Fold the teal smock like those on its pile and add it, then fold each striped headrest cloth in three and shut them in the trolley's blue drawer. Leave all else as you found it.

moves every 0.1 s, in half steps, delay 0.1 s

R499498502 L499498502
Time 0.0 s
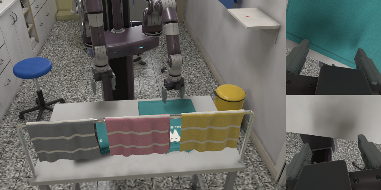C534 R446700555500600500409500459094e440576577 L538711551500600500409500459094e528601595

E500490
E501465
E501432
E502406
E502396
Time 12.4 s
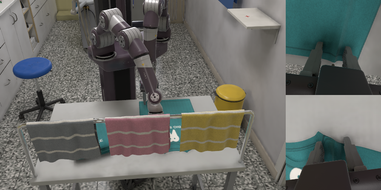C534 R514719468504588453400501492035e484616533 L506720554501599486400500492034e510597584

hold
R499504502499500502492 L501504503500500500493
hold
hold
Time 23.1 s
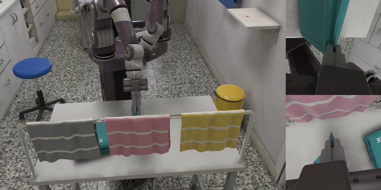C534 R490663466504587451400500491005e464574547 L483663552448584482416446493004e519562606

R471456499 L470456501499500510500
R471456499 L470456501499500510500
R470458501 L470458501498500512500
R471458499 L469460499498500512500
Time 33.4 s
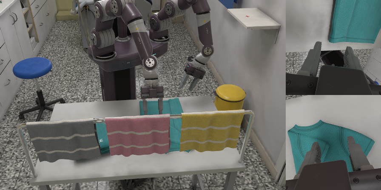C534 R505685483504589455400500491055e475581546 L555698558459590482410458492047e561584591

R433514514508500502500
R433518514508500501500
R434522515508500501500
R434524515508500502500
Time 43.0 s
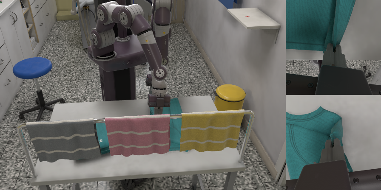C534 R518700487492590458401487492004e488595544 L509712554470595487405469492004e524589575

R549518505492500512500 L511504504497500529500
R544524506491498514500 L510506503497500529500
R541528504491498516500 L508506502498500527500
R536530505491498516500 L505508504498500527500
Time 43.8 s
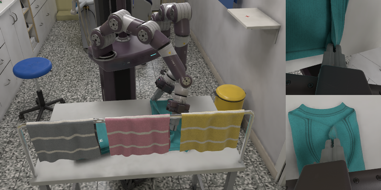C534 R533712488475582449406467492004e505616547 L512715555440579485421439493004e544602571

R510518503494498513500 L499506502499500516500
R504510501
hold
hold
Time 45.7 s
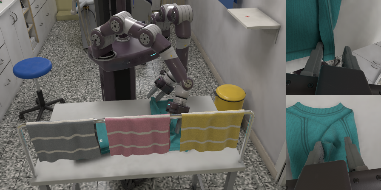C534 R530712488471579446408461492044e506618547 L508714555435574484426433493040e544602571

R503488509 L508488502
R509476519 L513480506
R511466525 L522470509
R510462522500500500503 L532466510500500500504
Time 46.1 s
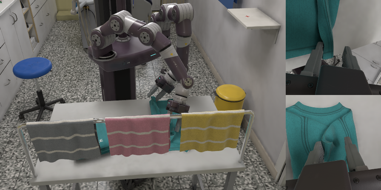C534 R531709490471579446408461492044e506614549 L510710555435574484426433493040e546599573

R504460514502500494500 L542466505499500491500
R497460501504502487503 L550468501498500480504
R489458494505502483500 L561470498497498476500
R484458491504502482503 L570470497499498477504
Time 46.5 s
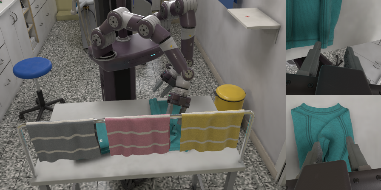C534 R531700492478583448405469492050e502605550 L522703556443580482419441493048e549589580

R482458490504502482500 L580470494500498475500
R480460490505502483504 L582472492498498474504
R478464491505502483500 L578474491498498474500
R475470494505500485500 L574474492498498474500
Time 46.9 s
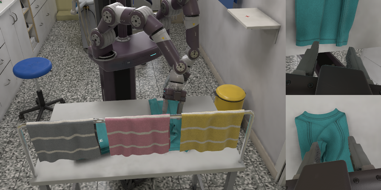C534 R528693490487586451402481492057e494595550 L537697555456588480411454493056e551581588

R467476498504500487500 L567476488497498476500
R457480497503502490500 L563478486494498479500
R444482497503502490500 L559480485494498479500
R434484496503500490500 L556480482494498479500
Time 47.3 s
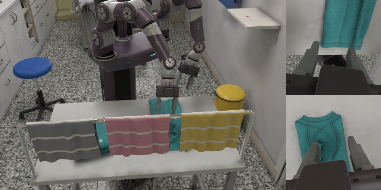C534 R521688489495588453401490492057e485588550 L552692552471593477405469492056e552577593

R422486496505500491500 L553480477494496479500
R413488496504500493500 L547482477493496481500
R405490495502502492500 L528488486498498487500
R407492496502502492500 L509494497500500494500
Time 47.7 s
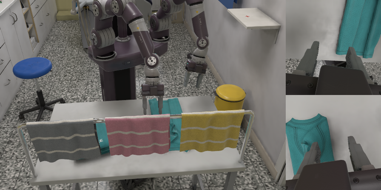C534 R504685487501590455400497491057e472581550 L563689548484595473402481491056e552575594

R440496498
hold
hold
hold
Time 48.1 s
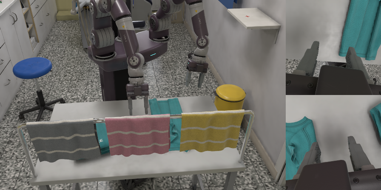C534 R493685486504590456400500492057e468580550 L563688548486595473402483491056e552575594

R499498502500500500500 B500500499
B503503492
B507507478
B512512463
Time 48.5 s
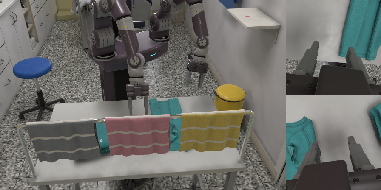C534 R492685486503590456400500494057e468580550 L562688546485595473402483493056e553575592

B516516450
B519519439
B522521431
B523522428
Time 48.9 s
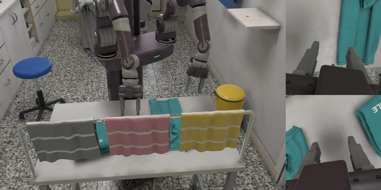C534 R478685483495590457401500512057e465580550 L558688529481595477402483511056e556575577

B523522428
B521521432
B519519440
B515515452
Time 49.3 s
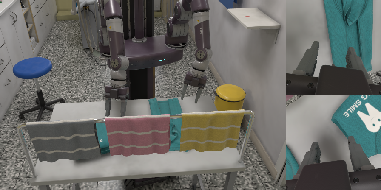C534 R463685482487590458404500530057e463579551 L551689513477595481406483529056e558575559

L498498502 B511511466
B506506481
hold
hold
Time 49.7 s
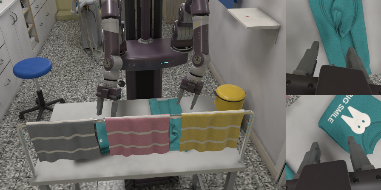C534 R456685483483590460407500538057e462579551 L546689506475595483409483537056e557575553

hold
hold
hold
hold
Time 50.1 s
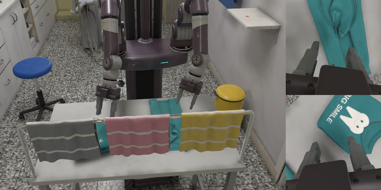C534 R456685483483590460407500538057e462580551 L546689506475595483409483537056e557575553

hold
hold
E508502
E529508
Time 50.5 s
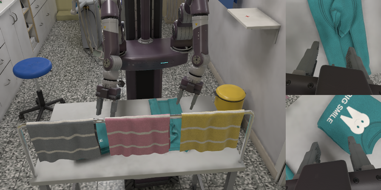C534 R456685483483590460407500538057e462579551 L546689506475595483409483537056e557575553

E554515
E567520
E558517
hold
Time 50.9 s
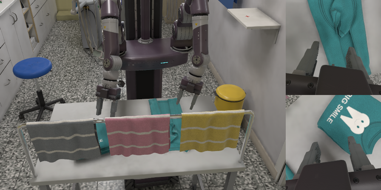C534 R456685483483590460407500538057e462579551 L546689506475595483409483537056e557575553

hold
hold
hold
hold
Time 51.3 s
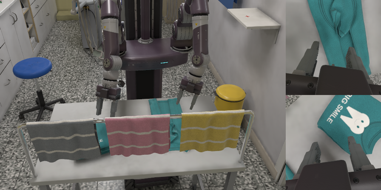C534 R456685483483590460407500538057e462579551 L546689506475595483409483537056e557575553

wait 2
L500498500
L499498496498502500500
L498498488494504499500
L499498476488504498500
L499498466482506498500
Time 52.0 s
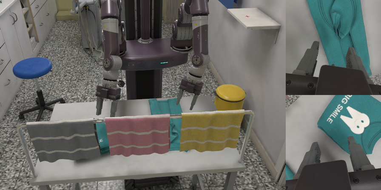C534 R456685483483590460407500538057e462579551 L546688503475595479409485539056e557576552

L500496456480508495500
L503496448477510493500
L506496442473510488500
L510496439474510484500
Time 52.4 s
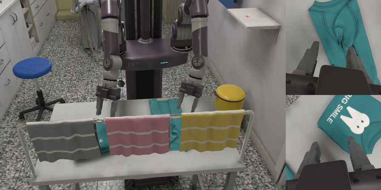C534 R456685483483590460407500538057e462579551 L546688494478592468412495546056e556578550

L517496438474512480500
L522496440475512474500
L527498447480512471500
L532502456486512468500
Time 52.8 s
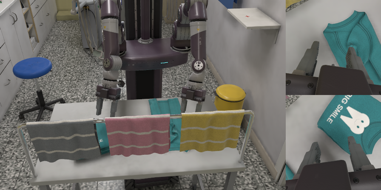C534 R456685483483590460407500538057e462579551 L551688479491588453418520554056e554582548

L535506464493510465500
L538508475499512464500
L540512487507514465500e493516481
L540516501516514468500
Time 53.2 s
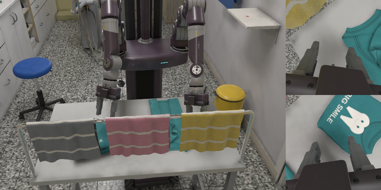C534 R456685483483590460407500538057e462579551 L558690474506587451429539559056e553585544

L536520515524518471500
L527522526527520477500
L514522530530522484500
L499522534531524492500
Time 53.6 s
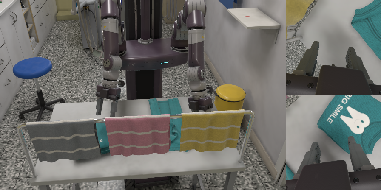C534 R456685483483590460407500538057e462579551 L564695477517592466445538574056e553589541

L485520534532528500500
L475518533529530508500
L468514530524530513500
L460512525522530517500
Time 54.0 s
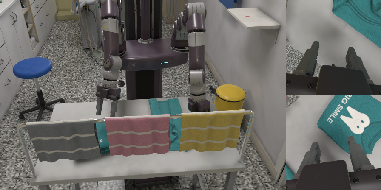C534 R456685483483590460407500538057e462579551 L559700485508599486464516592056e553591539

L457508520517528521500
L457502516513526522500
L462500513507524521500
L466498510505520519500
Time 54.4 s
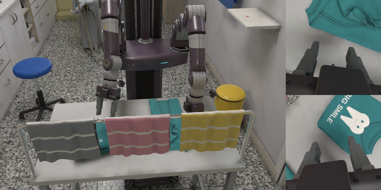C534 R456685483483590460407500538057e462579551 L550701488492600496482503598056e554593538

L473498506504516515500
L479496503500512512500
L488496502499506508500
hold
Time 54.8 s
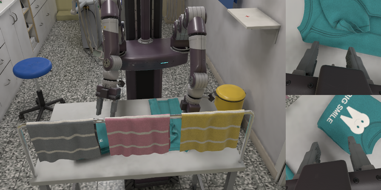C534 R456685483483590460407500538057e462579551 L546701488483599498490500600056e554594537

hold
L502498502500500500500
hold
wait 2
R516498498502488502500 L500500498
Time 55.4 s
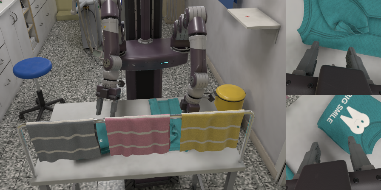C534 R456685483483590460407500538057e462579551 L545701488483599498491500600056e554594537

R533500494504474503497 L499502494
R539502493504470503500 L501502490
R539502495504470503500 L501502492500500500497
R539500495504470503500 L501502494
